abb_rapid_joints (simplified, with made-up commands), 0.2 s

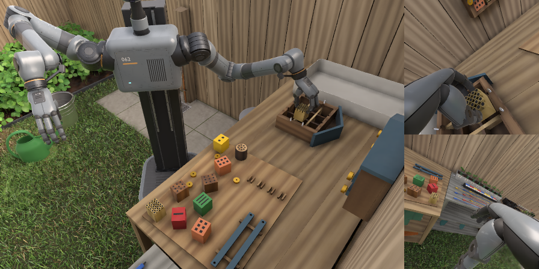R joints 51 126 -33 143 109 -46 28, 451 -260 324, 0 1 -100, 94 34 1, 96, tips 17 -13 122, 29 106 123, 6 107 125, -18 107 121. L joints -32 27 62 121 46 -84 7, 197 673 138, 0 -3 -100, -71 -70 2, 40, tips 17 -19 124, 26 -76 124, 6 -76 124, -14 -43 56. Torso joints 630. Base. Camera 1196 232 946, -73 -1 -68, 3 100 -5
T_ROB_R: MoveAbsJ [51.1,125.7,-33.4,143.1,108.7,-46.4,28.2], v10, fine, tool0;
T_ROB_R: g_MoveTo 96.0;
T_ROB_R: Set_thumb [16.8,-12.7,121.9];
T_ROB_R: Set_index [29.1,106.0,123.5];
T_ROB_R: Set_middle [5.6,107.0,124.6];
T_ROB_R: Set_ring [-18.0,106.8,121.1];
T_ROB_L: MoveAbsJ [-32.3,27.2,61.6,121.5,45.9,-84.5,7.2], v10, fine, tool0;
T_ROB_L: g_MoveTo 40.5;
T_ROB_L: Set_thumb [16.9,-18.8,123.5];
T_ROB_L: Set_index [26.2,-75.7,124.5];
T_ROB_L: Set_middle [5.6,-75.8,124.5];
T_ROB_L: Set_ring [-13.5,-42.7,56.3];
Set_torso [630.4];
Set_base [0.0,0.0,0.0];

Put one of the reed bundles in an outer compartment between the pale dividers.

T_ROB_L: MoveAbsJ [-32.3,26.8,60.9,121.5,44.6,-83.8,7.6], v20, fine, tool0;
T_ROB_L: g_MoveTo 26.0;
T_ROB_L: Set_thumb [21.8,-56.9,110.4];
T_ROB_L: Set_index [24.2,-54.9,119.5];
T_ROB_L: Set_middle [5.6,-56.0,118.2];
T_ROB_L: Set_ring [-13.4,-42.7,56.2];
